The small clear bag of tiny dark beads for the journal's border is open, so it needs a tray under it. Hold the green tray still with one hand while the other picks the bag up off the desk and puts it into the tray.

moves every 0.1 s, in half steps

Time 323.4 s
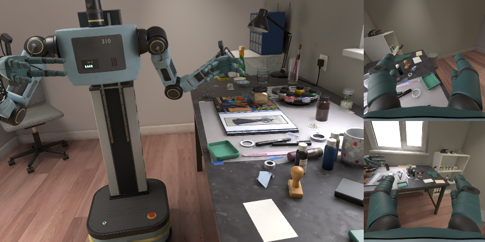C523 R408530431596507475475491404112t519434631i519566631m481566631r481434631e329579494 L537553494483507402404519519112t519566631i519434631m481434631r481566631e487587576

R499498501 L499498501
Re476486501
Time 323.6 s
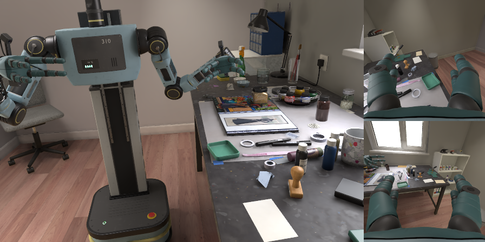C523 R408530431596507475475491404112t519434631i519566631m481566631r481434631e329579494 L537553494483507402404519519112t519566631i519434631m481434631r481566631e487587576

R500498503e439464500
Re412440501
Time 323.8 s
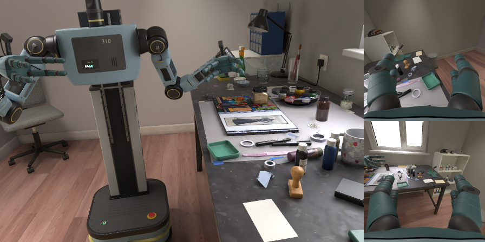C523 R408530431596507475475491404112t519434631i519566631m481566631r481434631e325577494 L537553494483507402404519519112t519566631i519434631m481434631r481566631e487587576

Re402424503
Re408416503
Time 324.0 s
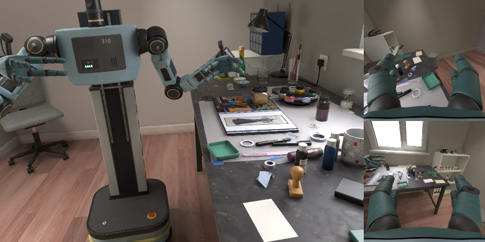C523 R408530431596507475475491404112t519434631i519566631m481566631r481434631e317571494 L537553494483507402404519519112t519566631i519434631m481434631r481566631e487587576

Re419412503
Re432412502 L500500503
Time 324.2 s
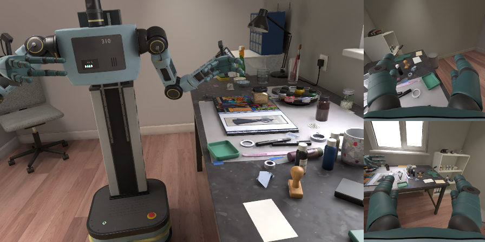C523 R408530431596507475475491404112t519434631i519566631m481566631r481434631e310563494 L537553494483507402404519519112t519566631i519434631m481434631r481566631e487587576

Re443414502
Re453418501
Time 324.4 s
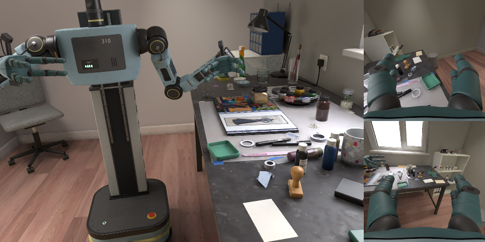C523 R408530431596507475475491404112t519434631i519566631m481566631r481434631e305556494 L537553494483507402404519518112t519566631i519434631m481434631r481566631e487587576

R503500503t500512500i500488500m500488500r500512500e470438498 L501500501501500499500t500488500i500512500m500512500r500488500
R511502506499498501500e487464493 L501498499504502493500
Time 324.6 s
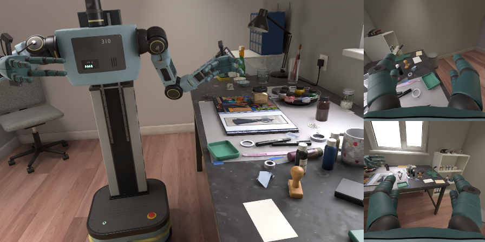C523 R409530431596507474475491404104t519440632i519561632m481561632r481439632e302550494 L537553494483508402404519519105t519560632i519439632m481439632r481561632e487587576

R525506512t500511500i500489500m500489500r500511500 L506498497510504485500t500489500i500511500m500511500r500489500
R541508516496496504500t500510499i500490499m500490499r500510499 L510500493517508475500t500489499i500511499m500511499r500489499
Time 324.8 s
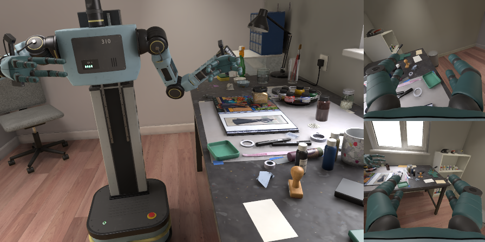C523 R411531432597508475476490403091t519447631i519554632m481554632r481446632e301548493 L538553494482512402405523520092t519554631i519446631m481446631r481554631e489586576

R559510521497494506500t500511500i500490500m500490500r500510500 L517500489523512464500t500489500i500511500m500511500r500489500
R575512525496492507500t500511500i500489500m500489500r500511500 L521500485530520451500t500489500i500511500m500511500r500489500
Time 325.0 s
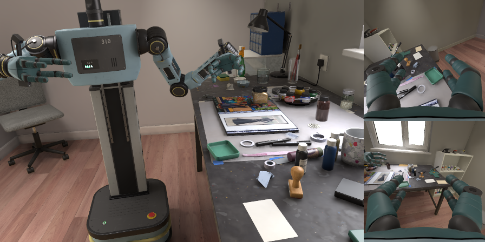C523 R416532433597509477478489403078t519454631i519548631m481548631r481452631e303548491 L539553493480521404409532526077t519546631i519452631m481452631r481548631e494584577

R586514531497492508500t500512500i500489500m500489500r500511500 L526500481536526443500t500488500i500512500m500512500r500488500
R590516532494492508500t500511500i500489500m500489500r500511500 L530502479541532436500t500489500i500511500m500511500r500489500
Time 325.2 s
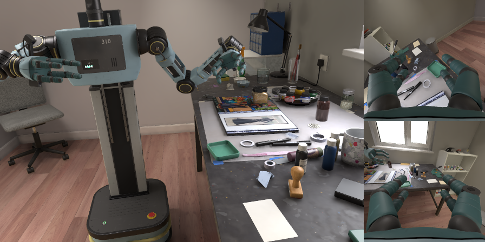C523 R423533436597511479480487403065t519461631i519542631m481542631r481458631e307549487 L541554491477534409418543537064t519539631i519459631m481459631r481541631e502580578

R591516534494490508500t500512500i500489500m500489500r500511500 L531502478541538436500t500497500i500504500m500504500r500496500
R591516534494490508500t500512500i500489500m500489500r500511500 L533500479541544436500t500486498i500522497m500522497r500478497
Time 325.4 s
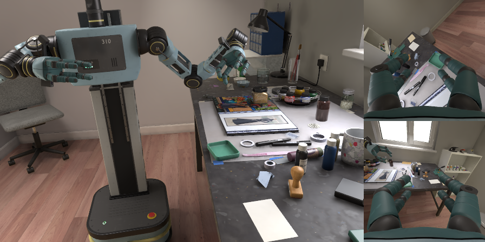C523 R431535438597513482484485403051t519468631i519536631m481536631r481464632e311549482 L544554489475550417432552552057t519536631i519463631m481463631r481537631e511574578

R593516533496490510500t500512500i500488500m500488500r500512500 L533500479539550437500t500496499i500506499m500506499r500494499
R593516533496492510500t500513500i500488500m500488500r500512500 L534500478538554438500t500482496i500525494m500525494r500475494
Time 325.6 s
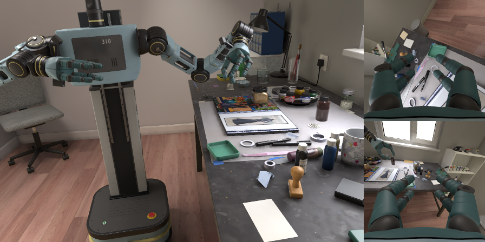C523 R439536441598515484487483402037t519475631i519529632m481529632r481471632e316550478 L547555487474563427451556567040t519529630i519472630m481472630r481528630e520567576

R593516533496492510500t500506500i500487500m500487500r500513500 L534502478536558443500t500504501i500495501m500495501r500505501
R591516534494492508500t500505500i500494500m500494500r500506500 L536502479536560445500
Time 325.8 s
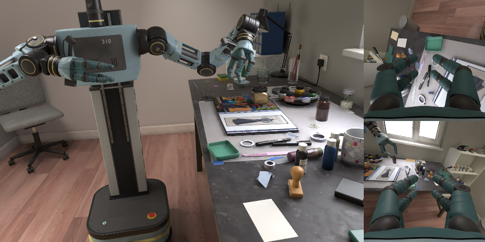C523 R448538443597518486490482402025t519480631i519522632m481522632r481478632e322550474 L550556486473575439473555579033t519526630i519477630m481477630r481523630e528559572

R591516534494490508500i500494500m500494500r500506500 L534502481535564450500
R590516532494490508500t500507498i500492497m500492497r500508497 L533500482535566452500
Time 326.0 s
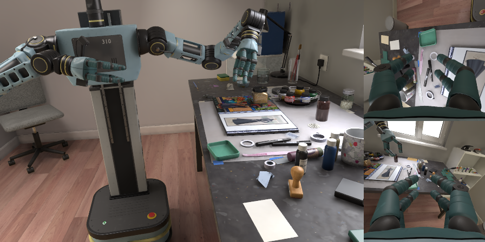C523 R456539446597520489493480402021t519482631i519520632m481520632r481480632e329551470 L554556484475584452497548587047t519532631i519469631m481469631r481531631e533551568

R590516532494490508500t500501499i500498499m500498499r500502499 L534500481535568455500i500497500m500497500r500503500
R590516532494492508500t500499500i500499500m500499500r500501500 L536502482535570458500
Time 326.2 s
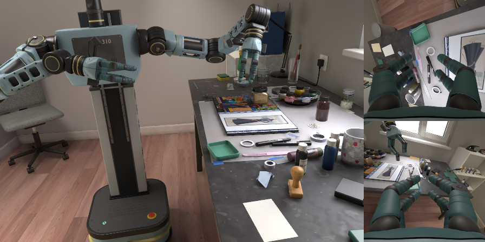C523 R463541449597522491496478402016t519484630i519516630m481516630r481484630e336551468 L557557483478591466520538590049t519533631i519468631m481468631r481532631e537543564

R590516532494492508500 L537504484535572464500
R591518534496492510500 L536504485534574467500
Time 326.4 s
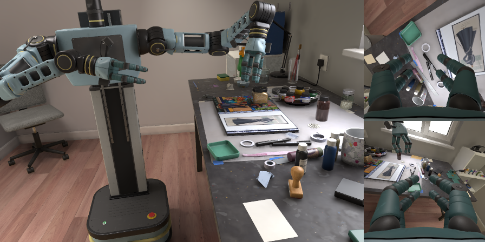C523 R471542451597525493499476403019t519482631i519517631m481517631r481483631e343551466 L560557481482596480542526587050t519533631i519467631m481467631r481533631e540535559

R593516533496492510500 L537502486534576469500
R593516533496492510500 L537502486536576471500
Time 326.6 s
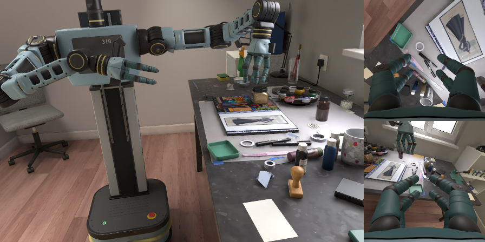C523 R480544454596528495502475403019t519482631i519517631m481517631r481483631e351550464 L564558480487599494562513577050t519533631i519467631m481467631r481533631e541527553

R591518531496492507500 L538504488537578475500
R590520532496492507500 L538506488539578477500
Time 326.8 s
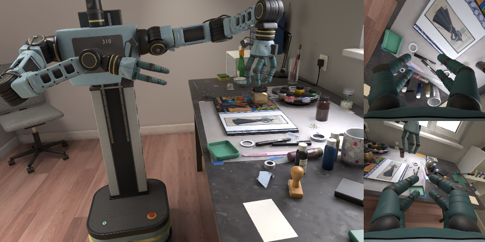C523 R488546456595530497506474404019t519482631i519517631m481517631r481483631e359549464 L567558480494600507579500562050t519533631i519467631m481467631r481533631e541520547

R589520531496492507500 L538506488539578479500
R589522531496494507500 L538506488540578481500
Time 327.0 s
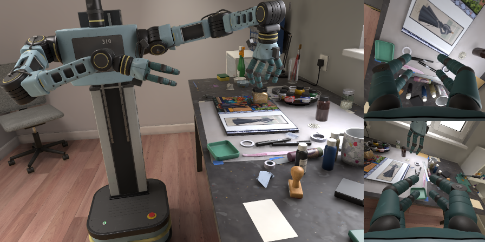C523 R493547458595531499508473404019t519482631i519517631m481517631r481483631e367548464 L570559479501599516588492547050t519533631i519467631m481467631r481533631e540514540

R589524531497494506500 L540506489541576482500e479456426
R589526531497494506500 L541506491543576484500e476458429
